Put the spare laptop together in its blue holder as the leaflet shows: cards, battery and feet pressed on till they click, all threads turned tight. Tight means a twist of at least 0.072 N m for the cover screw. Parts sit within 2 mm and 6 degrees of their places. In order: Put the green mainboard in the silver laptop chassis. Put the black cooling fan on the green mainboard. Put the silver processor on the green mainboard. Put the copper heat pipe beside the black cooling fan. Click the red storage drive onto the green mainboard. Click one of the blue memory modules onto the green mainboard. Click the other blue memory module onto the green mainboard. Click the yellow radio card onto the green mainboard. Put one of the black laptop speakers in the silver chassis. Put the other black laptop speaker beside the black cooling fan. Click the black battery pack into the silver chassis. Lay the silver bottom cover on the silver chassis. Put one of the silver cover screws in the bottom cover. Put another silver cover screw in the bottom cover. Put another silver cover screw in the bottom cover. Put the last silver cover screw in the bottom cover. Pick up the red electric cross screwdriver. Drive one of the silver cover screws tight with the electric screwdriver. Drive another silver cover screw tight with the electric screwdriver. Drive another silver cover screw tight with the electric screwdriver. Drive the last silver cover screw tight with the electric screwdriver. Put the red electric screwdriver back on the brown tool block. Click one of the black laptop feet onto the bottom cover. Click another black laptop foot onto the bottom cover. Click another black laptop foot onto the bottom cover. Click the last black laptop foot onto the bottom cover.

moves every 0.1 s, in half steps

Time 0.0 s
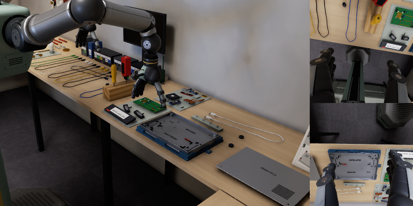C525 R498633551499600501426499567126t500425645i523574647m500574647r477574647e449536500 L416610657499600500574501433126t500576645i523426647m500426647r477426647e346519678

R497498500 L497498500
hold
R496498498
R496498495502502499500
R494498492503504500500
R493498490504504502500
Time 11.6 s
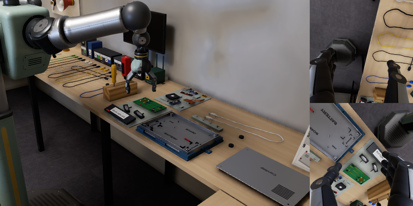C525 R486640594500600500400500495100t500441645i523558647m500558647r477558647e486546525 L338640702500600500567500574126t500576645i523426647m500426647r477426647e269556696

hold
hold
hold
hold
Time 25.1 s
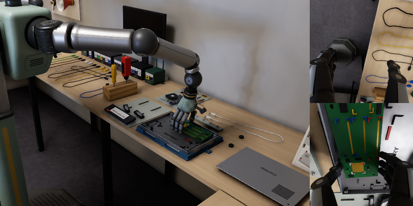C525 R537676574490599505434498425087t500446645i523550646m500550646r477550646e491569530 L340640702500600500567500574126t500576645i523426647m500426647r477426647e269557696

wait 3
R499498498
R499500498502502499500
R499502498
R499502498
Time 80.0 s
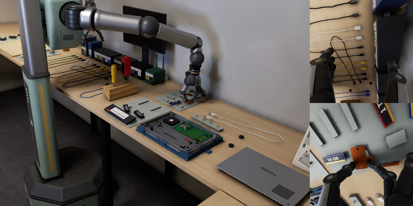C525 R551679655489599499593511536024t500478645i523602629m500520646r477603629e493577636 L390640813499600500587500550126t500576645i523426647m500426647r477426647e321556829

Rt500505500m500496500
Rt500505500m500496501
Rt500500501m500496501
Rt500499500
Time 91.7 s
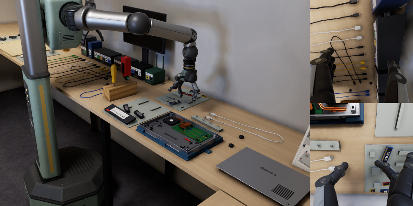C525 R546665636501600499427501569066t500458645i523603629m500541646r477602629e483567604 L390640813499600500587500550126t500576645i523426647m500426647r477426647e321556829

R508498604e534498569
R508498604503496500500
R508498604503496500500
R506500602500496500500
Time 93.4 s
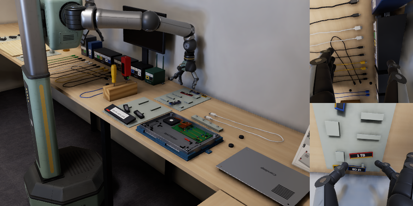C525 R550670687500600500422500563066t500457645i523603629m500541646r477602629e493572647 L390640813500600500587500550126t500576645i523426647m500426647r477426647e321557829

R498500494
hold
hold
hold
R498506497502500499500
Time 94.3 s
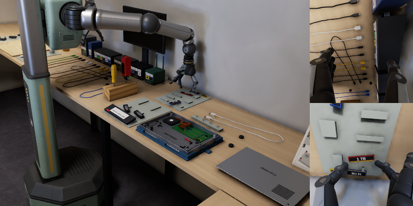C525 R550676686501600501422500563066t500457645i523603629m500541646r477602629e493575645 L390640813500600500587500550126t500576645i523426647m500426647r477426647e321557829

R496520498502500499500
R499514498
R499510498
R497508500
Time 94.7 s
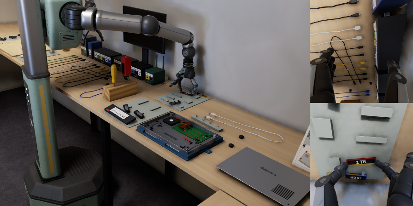C525 R550680686501600502422500563066t500457645i523603629m500541646r477602629e493578645 L390640813500600500587500550126t500576645i523426647m500426647r477426647e321557829

hold
R499500498
R498500497
hold
hold
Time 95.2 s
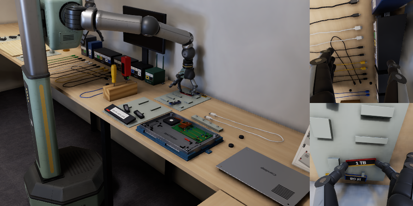C525 R550680686502600502422500563066t500457645i523603629m500541646r477602629e493578645 L390640813500600500587500550126t500576645i523426647m500426647r477426647e321557829

hold
Rm500496500
Rm500495500
hold
Rt500503500i500499501m500497500
Rt500505499i500496503m500494499r500496503
Ri500494505r500495505
Rt500506499i500494505m500493499r500494505
Rt500506500i500494505r500494505
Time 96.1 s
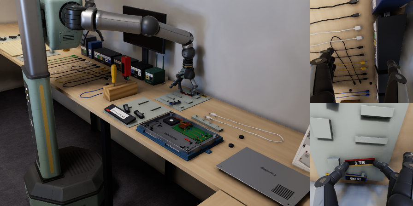C525 R550680686502600502422500563059t500459645i523598633m500536646r477599632e493578645 L390640813500600500587500550126t500576645i523426647m500426647r477426647e321557829

Rt500506500i500494505m500494500r500494505
Rr500493505
Ri500498501r500495503
R499498498i500500499r500499501
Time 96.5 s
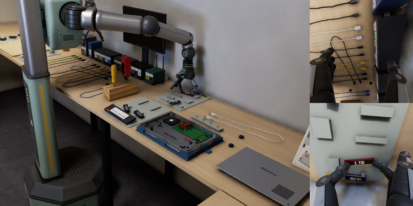C525 R550680686502600502422500563055t500462645i523592638m500535646r477591639e493578645 L390640813500600500587500550126t500576645i523426647m500426647r477426647e321557829

R499496498r500498501
R499494498
R497492500r500499500
R497488500r500499501
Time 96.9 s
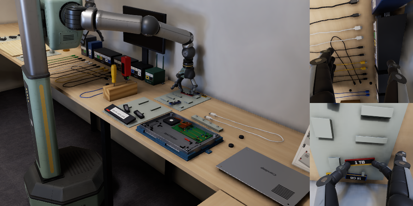C525 R550679686502600502422500563052t500463645i523589640m500533646r477589640e493578645 L390640813500600500587500550126t500576645i523426647m500426647r477426647e321557829

R499484498r500498501
R498480497
R498478497r500499500
R499478498r500499500
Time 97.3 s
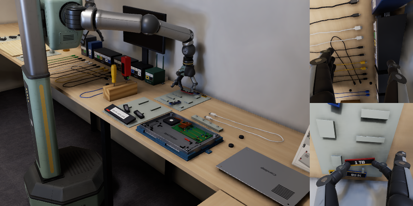C525 R550676686502600502422500563052t500463645i523589640m500533646r477587641e493576644 L390640813500600500587500550126t500576645i523426647m500426647r477426647e321557829

R497484500e499486506
hold
hold
hold
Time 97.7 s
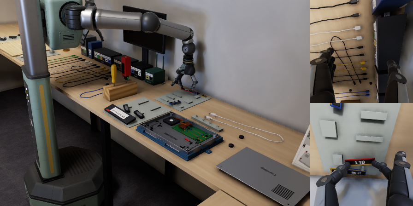C525 R550674686501600502422500563052t500463645i523589640m500533646r477586641e493574644 L390640813500600500587500550126t500576645i523426647m500426647r477426647e321556829

R499498498
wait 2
R499484498
R498470494500504500500
R496464471500522500500
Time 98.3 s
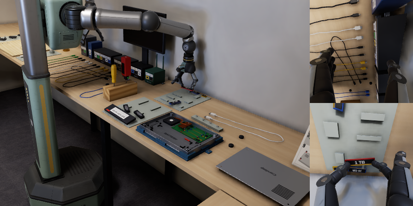C525 R550670686502600502424500565052t500463645i523589640m500533646r477586641e493572643 L390640813500600500587500550126t500576645i523426647m500426647r477426647e321556829

R494468445500540500500
R493476428500552500500
R494484422500556500500
R495490424500556500500e491490447
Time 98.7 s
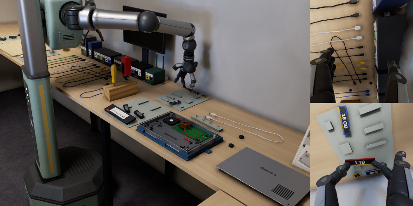C525 R549666672502600501450500587052t500463645i523589640m500533646r477586641e492570629 L390640813500600500587500550126t500576645i523426647m500426647r477426647e321557829

R494494425500556500500e489486451
R493496428500556500500
R494498425500556500500
R494500425500554500500
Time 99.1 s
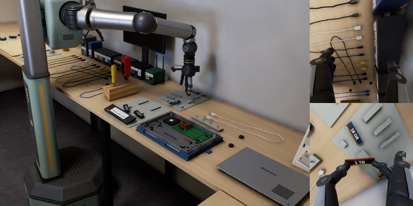C525 R548665654502600500496500600052t500463645i523589640m500533646r477586641e489569617 L390640813500600500587500550126t500576645i523426647m500426647r477426647e321556829

R493500423500556500500
R494498425500556500500
R494496425500556500500
R493498423500556500500
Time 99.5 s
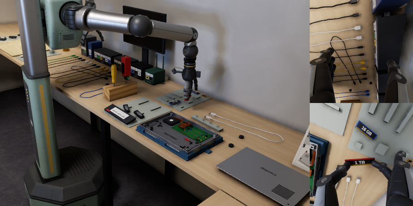C525 R547665638502600499537500593052t500463645i523589640m500533646r477586641e484570607 L390640813500600500587500550126t500576645i523426647m500426647r477426647e321556829

R494500425500556500500
R494500425500556500500
R493498428500554500500
R492498426500554500500
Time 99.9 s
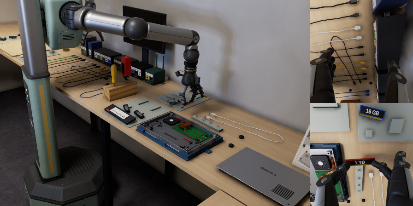C525 R546665621501600499572500569052t500463645i523589640m500533646r477586641e480572599 L390640813500600500587500550126t500576645i523426647m500426647r477426647e321556829

R494498425500556500500
R494498425500556500500
R494498425499556498500
R494498425499556498500
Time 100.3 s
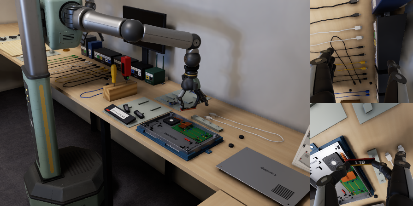C525 R546665605501600498594500533052t500463645i523589640m500533646r477586641e476573594 L390640813500600500587500550126t500576645i523426647m500426647r477426647e321556829

R494496425500556500500
R493498428500556500500
R492498426500556500500
R494498425499556498500
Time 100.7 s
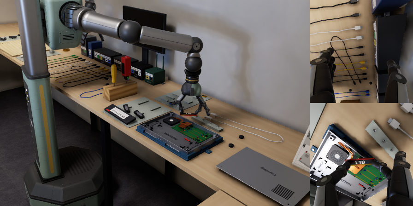C525 R545665588500600499600500491052t500463645i523589640m500533646r477586641e475574591 L391640813500600500587500550126t500576645i523426647m500426647r477426647e321556829

R493498428499554498500
R493500428500556500500
R495504429500556500500e518506527
R493510430499556498500e523514535
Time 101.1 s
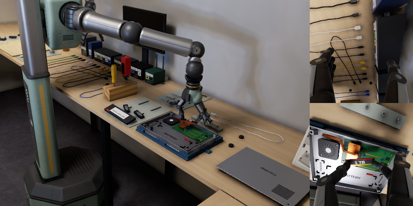C525 R544666572499600499587500450052t500463645i523589640m500533646r477586641e476575594 L390640813500600500587500550126t500576645i523426647m500426647r477426647e321556829

R494512432499554498500e536530558 Le503500500
R493512443500544500500e534538562
R502500459499530498500
R500496477499516498500
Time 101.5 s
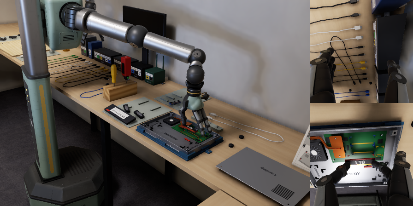C525 R543669561499600499568500427052t500463645i523589640m500533646r477586641e482581604 L391640813500600500587500550126t500576645i523426647m500426647r477426647e321557829

hold
hold
R496498501
hold
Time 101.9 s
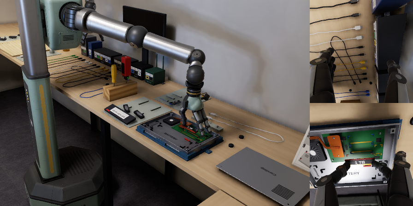C525 R543669561499600499568500427052t500463645i523589640m500533646r477586641e482582604 L391640813500600500587500550126t500576645i523426647m500426647r477426647e321557829

hold
hold
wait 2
R495496504
hold
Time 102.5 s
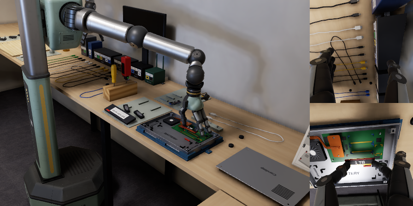C525 R543669561499600499568500427052t500463645i523589640m500533646r477586641e482582604 L391640813499600500587500550126t500576645i523426647m500426647r477426647e321557829

R495496504
hold
hold
R494510502
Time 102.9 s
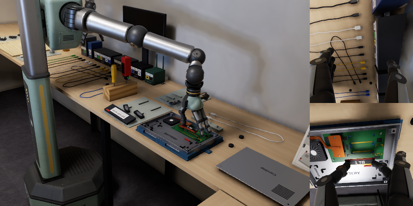C525 R543668561499600499568500427052t500463645i523589640m500533646r477586641e482582604 L391640813499600500587500550126t500576645i523426647m500426647r477426647e321557829

R494522502503502500500
R494522502
R497516502
R498512501
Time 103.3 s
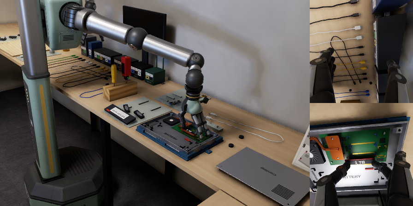C525 R543673561499600500567501426052t500463645i523589640m500533646r477586641e482584604 L391640813499600500587500550126t500576645i523426647m500426647r477426647e321557829

R498508501
R496504501
hold
hold
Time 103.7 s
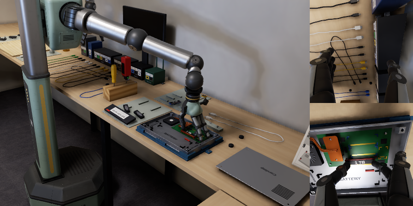C525 R543675561499600500567501426052t500463645i523589640m500533646r477586641e481585604 L391640813499600500587500550126t500576645i523426647m500426647r477426647e321557829

hold
hold
R497498500
R499500498500498500500
R499502498
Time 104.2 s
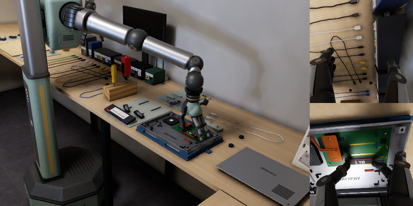C525 R543675561499600500568501427053t500463645i523589640m500534646r477586641e481585604 L391640813499600500587500550126t500576645i523426647m500426647r477426647e321557829

R498502501
R497502502
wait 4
R497504502
R497510502
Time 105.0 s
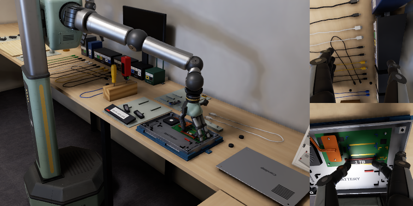C525 R543675561499600500568501427051t500465644i523589640m500534646r477586641e481586604 L390640813500600500587500550126t500576645i523426647m500426647r477426647e321557829

R497514502
R497518502
R498522501
R498526501
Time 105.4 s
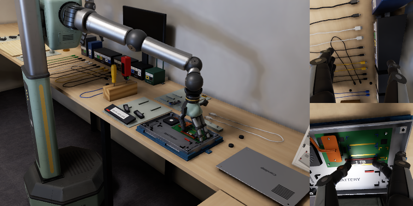C525 R543676561499600501568501427051t500466644i523589640m500535646r477586641e481587604 L390641814500600500587500550126t500576645i523426647m500426647r477426647e321557829

R498528501
R500530500
R500530500498500501500
hold
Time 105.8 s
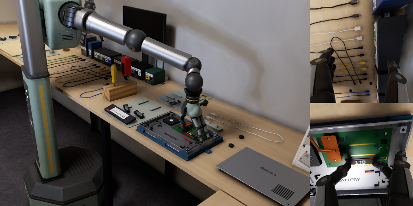C525 R542676561499600501568501426052t500466643i523589640m500535645r477586641e481587605 L390641814500600500587500550126t500576645i523426647m500426647r477426647e322557829

hold
R500528500
R500522500
R498514501
R498504501
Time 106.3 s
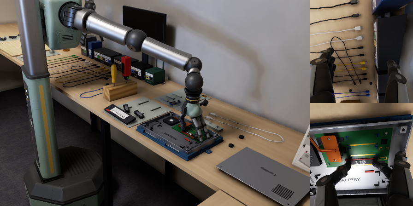C525 R542676561499600500568501427051t500466643i523589640m500535646r477586641e481587604 L390641814500600500587500550126t500576645i523426647m500426647r477426647e322557829

R498498501
R498496501
hold
hold
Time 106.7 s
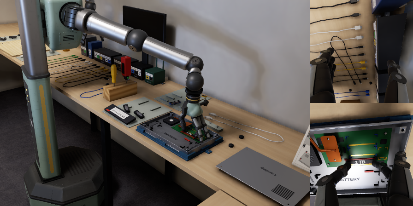C525 R543676561499600500568501427051t500466644i523589640m500534646r477586641e482586604 L391640813499600500587500550126t500576645i523426647m500426647r477426647e321557829

hold
Ri500503498m500496499r500502499
Rt500498501i500511492m500499500r500508495
Rt500496500i500509493m500503500r500514490
Rt500495500m500504500r500514490
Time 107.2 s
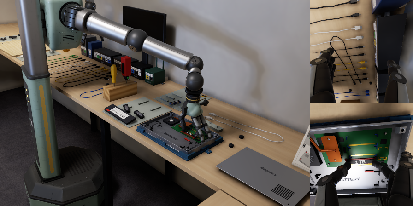C525 R543676561499600500568501427053t500464645i523596635m500535646r477595635e482586604 L391640813500600500587500550126t500576645i523426647m500426647r477426647e321557829

Rt500494500i500506495
Rt500497500i500506495r500505496
hold
hold
R496496501i500501499
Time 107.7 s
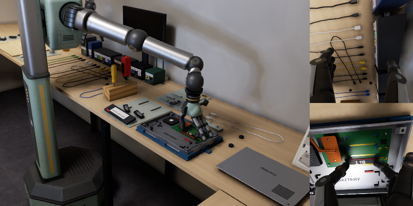C525 R543676561499600500568501427059t500461645i523602630m500538646r477602629e482586604 L391640813499600500587500550126t500576645i523426647m500426647r477426647e321557829

R496490501
R497482500
R497476500
R496470501
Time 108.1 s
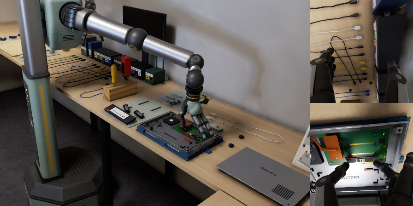C525 R543673561499600500568501427059t500461645i523602629m500538646r477603629e482584604 L391640813499600500587500550126t500576645i523426647m500426647r477426647e321557829

R497466502
R496472501
R496484501
hold
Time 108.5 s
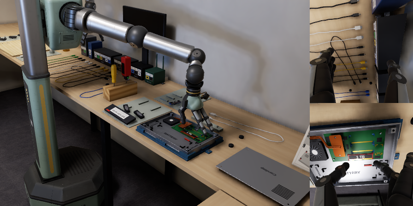C525 R543668561499600500568501427059t500461645i523602629m500538646r477603629e482582604 L390640813499600500587500550126t500576645i523426647m500426647r477426647e321557829

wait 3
Li500498499r500498499
Li500491496r500491496
Li500483491r500483491
Li500481489r500481489
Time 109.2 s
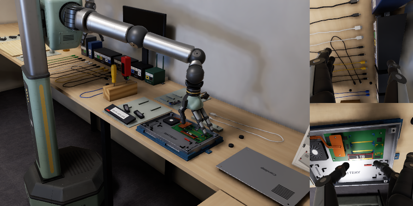C525 R543668561499600500568501427059t500461645i523602629m500538646r477603629e482582604 L391640813499600500587500550126t500576645i523419643m500426647r477419643e321557829

Li500480487r500480487
Li500485490r500485490
hold
hold
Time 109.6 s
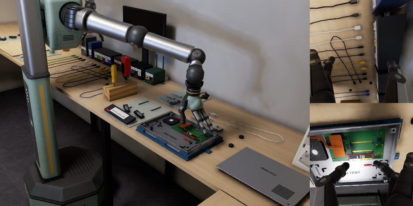C525 R543668561499600500568501427059t500461645i523602629m500538646r477603629e482582604 L391640813499600500587500550126t500576645i523398630m500426647r477398630e321557829

Li500499499r500499499
R494498509500492500500e492482483 Lt500496500m500504500
R491496524500476500500e476460451 Lt500493500m500507500
R487490542500456500500e461454431 Lt500490500m500510500
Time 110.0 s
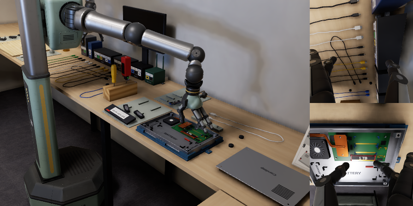C525 R542668564499600500577501436059t500461645i523602629m500538646r477603629e480577599 L391640813499600500587501550122t500571645i523399631m500431647r477399631e321557829

R485486556500440500500e454460435 Lt500489500m500510500
R485486566500430500500e465470449 Lt500490500m500510500
R483488575501424502500 Lt500492500m500511500
R485486576501420502500 Lt500494500m500511500
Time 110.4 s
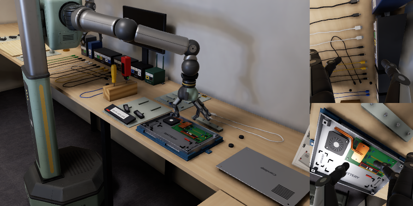C525 R539665579499600499599501484059t500461645i523602629m500538646r477603629e471571587 L390640813499600500586500550098t500560646i523399631m500444647r477399631e321556829

R482488573501422502500 Lt500495500m500511500
R482488573503422500500 Lt500494499m500511500
R482486576502420499500 Lt500493499m500511500
R482486576500420500500 Lt500492499m500511500
